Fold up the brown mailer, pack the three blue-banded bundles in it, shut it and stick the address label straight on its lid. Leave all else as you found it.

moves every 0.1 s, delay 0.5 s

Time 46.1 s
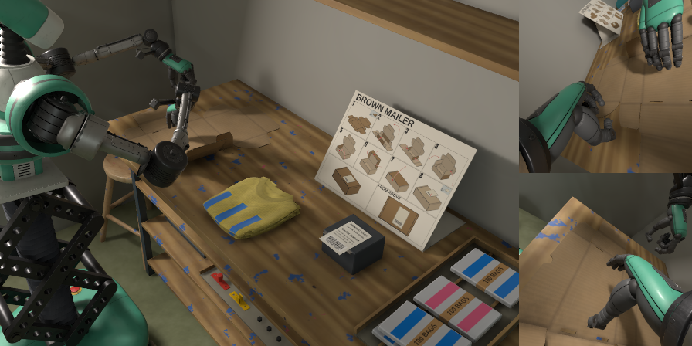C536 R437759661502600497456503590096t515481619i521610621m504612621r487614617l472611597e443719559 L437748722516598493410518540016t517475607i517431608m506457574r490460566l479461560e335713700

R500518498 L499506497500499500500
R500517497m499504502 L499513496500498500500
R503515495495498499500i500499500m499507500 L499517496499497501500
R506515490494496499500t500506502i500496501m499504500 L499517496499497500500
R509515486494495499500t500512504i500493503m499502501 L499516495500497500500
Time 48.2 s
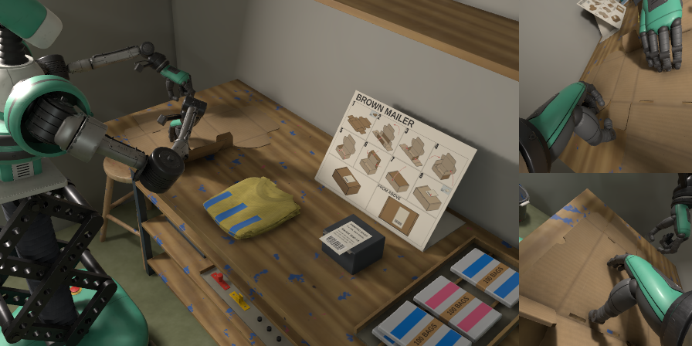C536 R440768656502600497448503586096t516492622i521610621m504614619r487614617l472611597e441722557 L435757717517598494408518534016t517475607i517431608m506457574r490460566l479461560e331719698

Rt499501501i500498501m500499502 L502501501
Rt499503501i500496502m500498502
R501514498498502500500
R498506503498506500500t499502500i500497501
R494501509498509500500t499500500i500498500m500499501 L502505503500501500500
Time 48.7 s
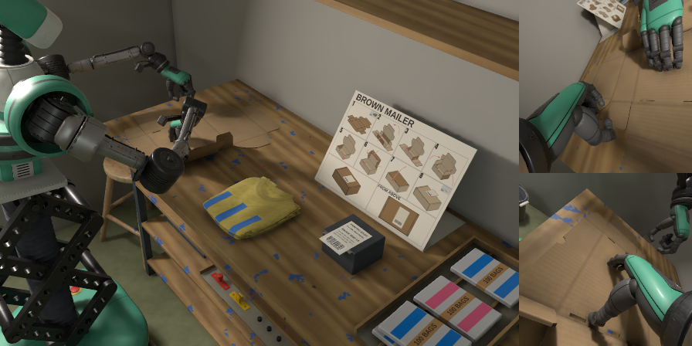C536 R440769656502600498448503586096t516489621i521611621m504615619r487614617l472611597e441722556 L435757718517598494408518534016t517475607i517431608m506457574r490460566l479461560e331719698

R491501515t501498500i499500500m499500501e500498511 L503516508500503500500
R490504515498503499500t500496499i499502499m499502500 L503526513500505500500
R494512509t500491497i500505498m499501501 L503530515500506500500
R497518503i500505498m499502502 L503528513500505500500
R499518499i500505498 L503524506500503500500
Ri500501500m499505503 L502519502
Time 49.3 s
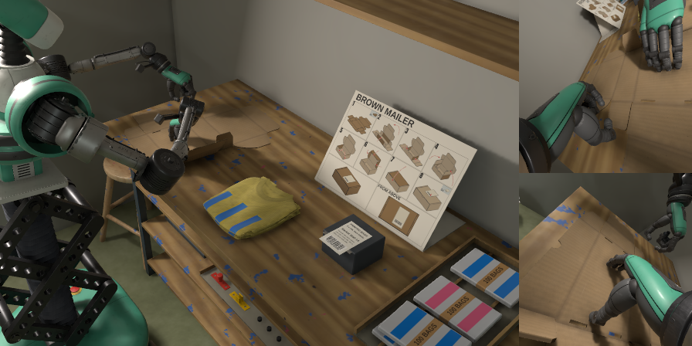C536 R439768658501600498455503589096t515490622i522608622m505613620r487614617l472611597e441723556 L436758718517598494408518535016t517475607i517431608m506457574r490460566l479461560e331719698

Rm499506503 L501512501
R500517499t501499500m499507503 L502507501
Rm499508502 L504506497
L507506493t499501501
Rm499510501 L508506490
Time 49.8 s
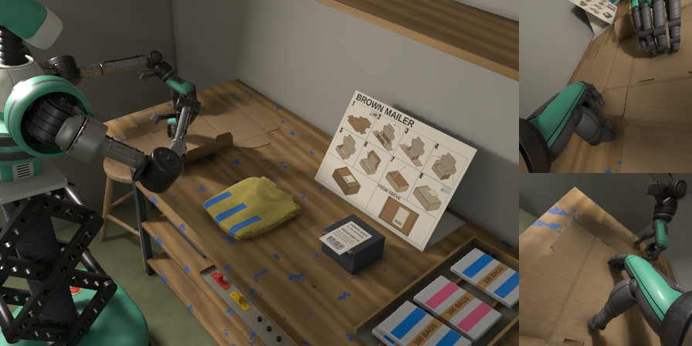C536 R437769662501600501456499590096t514481619i521614619m504610620r487614617l472611597e440723559 L437771723516598492411518542016t517475607i517431608m506457574r490460566l479461560e342718694

Rt501499499m498510501 L507505491
Rm498511500 L506506493
Rt501499499m498513500 Lt503499500
Rm498514499 Lt504499500
Rt501500500m498514499 Lt505498500
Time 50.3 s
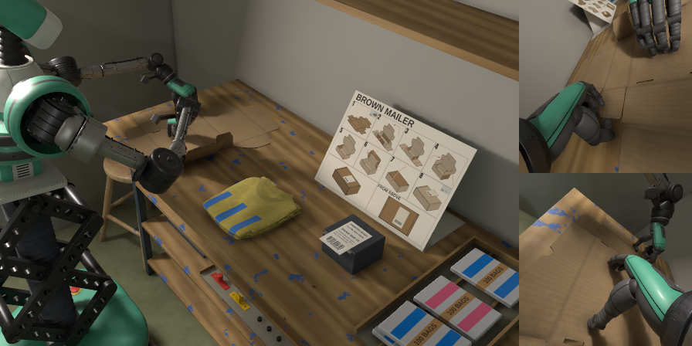C536 R437769662501600503457498590096t515481619i521614620m505610621r487614617l472611597e440723558 L438772721516598493411517542016t516475606i517431608m506457574r490460566l479461560e342719694

hold
Rm499500501 L505502496t506497500e499499501
Rt501502501i500499500 L504498497
Rt501503502m500495503 L504494497t506496500
Rm500492504 L504491496t506495499
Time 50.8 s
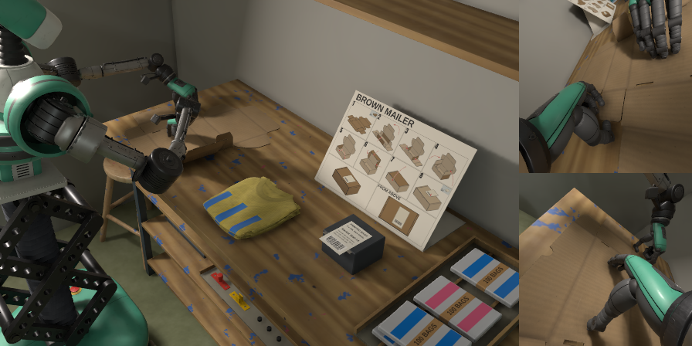C536 R437769662501600502456499590096t515479618i521614620m503620620r487614617l472611597e440724558 L439771720516598493411517542018t514477606i517431608m506457574r490460566l479461560e342719693

Rm500489504 L504490495
Rt500504501i500498501m500487504 L504491495t506494498
Rt500505502m500485505 L504492494t507493497
Rm501482505 L505493494
Rt501506502m501480505 L505492492t507492497
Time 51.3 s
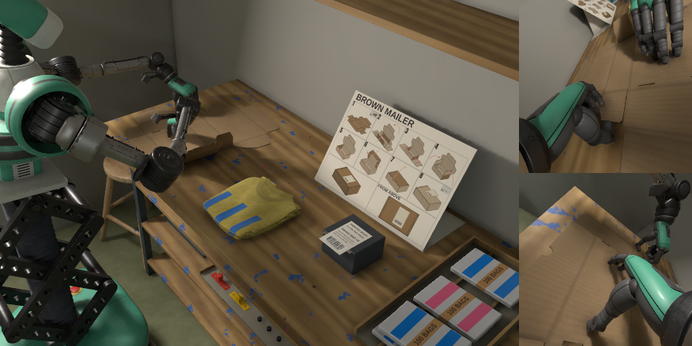C536 R437769662501600501456500590096t516478618i521614619m503626619r487614617l472611597e440723559 L439770721516598493411517542019t515478608i517431608m506457574r490460566l479461560e342718694

Ri500499501m501478504 L507489490
Rt500507503m501478505 L508486488t503495499
Rt501508503m501477505 L509483489t497502501
Rm501478505 L511484486t495504502
Rt499509503m501477505 L513487483
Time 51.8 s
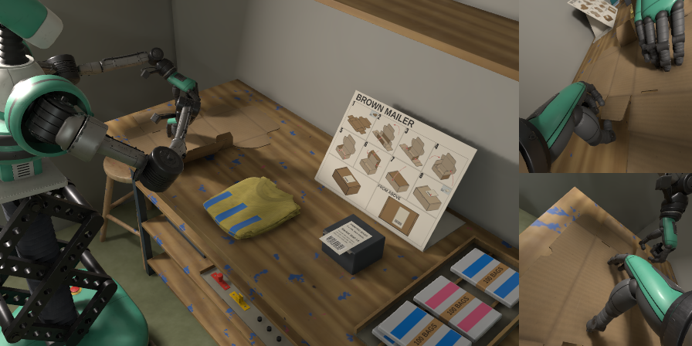C536 R437769662501600501456500590096t516478618i521613620m503623619r487614617l472611597e440723559 L440765720516598493411518542018t517477606i517431608m506457574r490460566l479461560e340718695

L515494479t498502501
Rt499509503m501478506 L516501477
Rt499509503i500501500 L517508475
Rm500478506 L517513476
Rm500478506 L517518477
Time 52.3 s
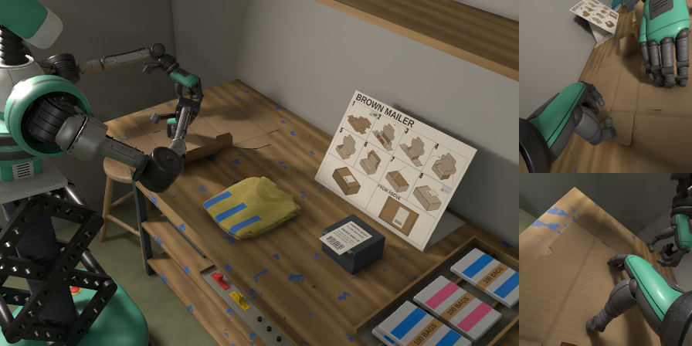C536 R437769662501600501456499590096t517478618i521612620m504617619r487614617l472611597e440723559 L444757713516598493411518542015t518473606i517431608m506457574r490460566l479461560e340717696

Ri500501499 L515521479
L512523483e508504492
R502517495t500506502m500478506 L509521488
L504503498
Rt500505502 L500479504
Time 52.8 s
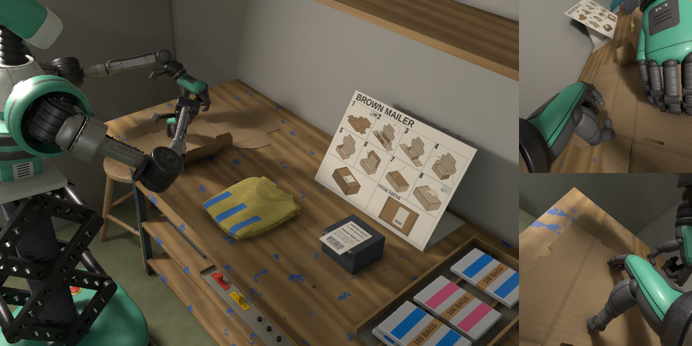C536 R436769663501600501456499590096t516481619i521613621m504615620r487614617l472611597e440723559 L451759701516598492411518542016t517475607i517431608m506457574r490460566l479461560e344718693

L492459511
Rt500504502 L483455514
L470466511500502501500
L460481505500505501500
Rt501504501 L451495499499508501500
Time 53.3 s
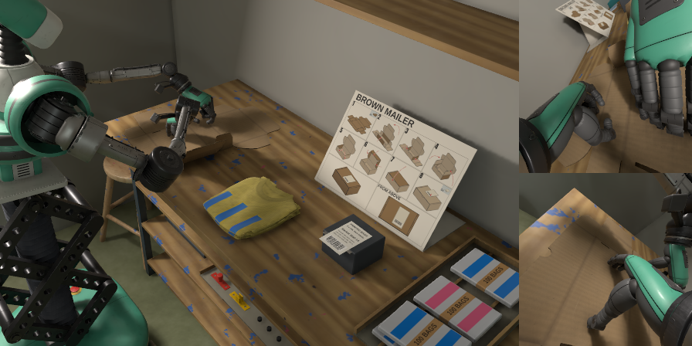C536 R436769663501600502456499590096t516482619i521614620m504614621r487614617l472611597e440723559 L455765695516598492411518542016t517475607i517431608m506457574r490460566l479461560e348720689

L446503496499510500500
Rt501503501 L443507495499511500500
L443508494499511501500e448498507
Rm501479504 L443508494499511501500
L443508494499510501500
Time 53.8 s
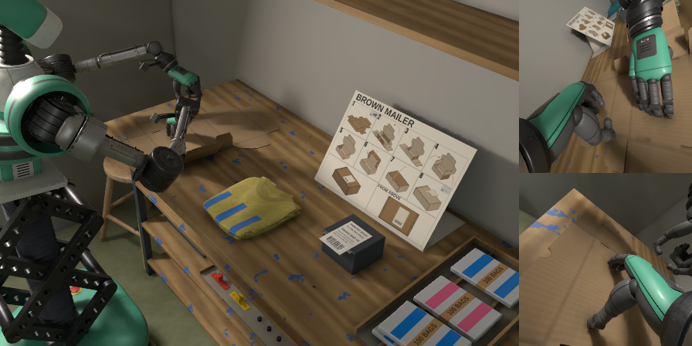C536 R436769663501600502456499590096t515481619i521614620m504613622r487614617l472611597e440723559 L442749698516598493413518546016t517475607i517431608m506457574r490460566l479461560e337717697

Rm501480504 L448515495499509501500
Rt501503501 L455524497499507501500
L464538500
L472547503
Rt501502501 L483543502
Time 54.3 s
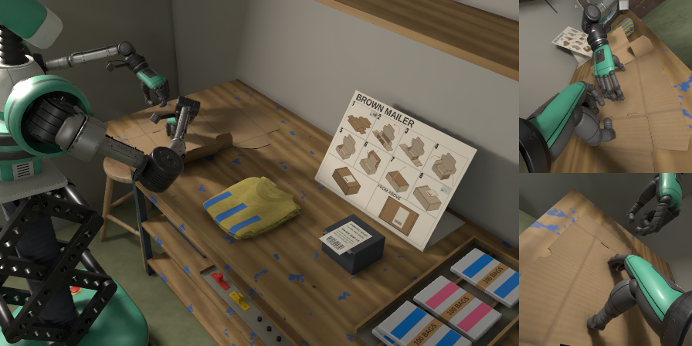C536 R436769663501600502456498590096t516481619i521614620m504613621r487614617l472611597e440723559 L413751695515598490422518560016t517475607i517431608m506457574r490460566l479461560e311718701

L494530500
Rm500481504 L502515499
hold
L504503497t500501500
Rt501502501 L506503493
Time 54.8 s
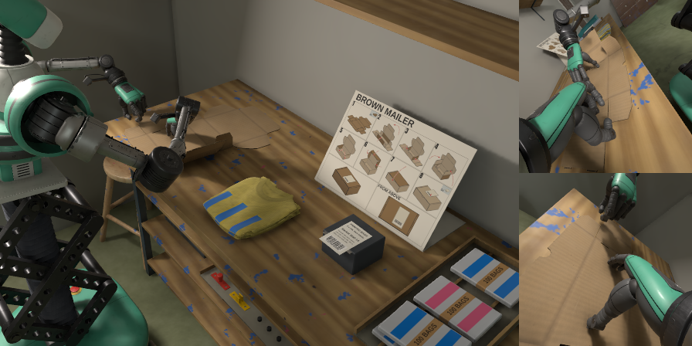C536 R436769663501600502456499590096t516481619i521614620m504613621r487614617l472611597e440723559 L393767694513598489427518566016t517475607i517431608m506457574r490460566l479461560e292716699

L508502490
L508502489t500501501
Rm501482504 L507502492
Lt500499500
Rm501485504
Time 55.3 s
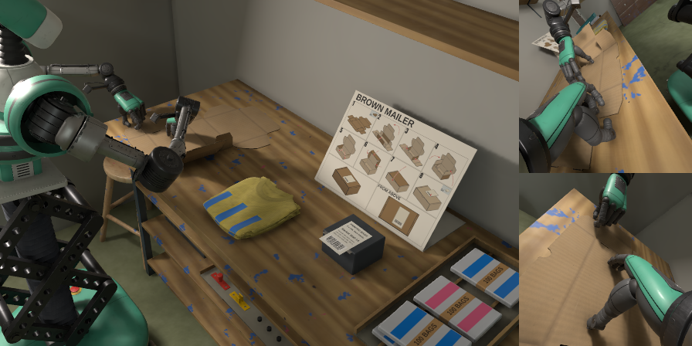C536 R436769663501600502456498590096t516481619i521614620m504613621r487614617l472611597e440723559 L393772693513598489427517566016t517475606i517431608m506457574r490460566l479461560e292718697

Lt500498500
Lt500497500
Rm501486505 L504502497t501497499
L504498497t501496499
Rm501487505 L504494497
L504491497t501495499
Rm500487504 L504490497t501494498
Rm500488504 L505491497t501493497
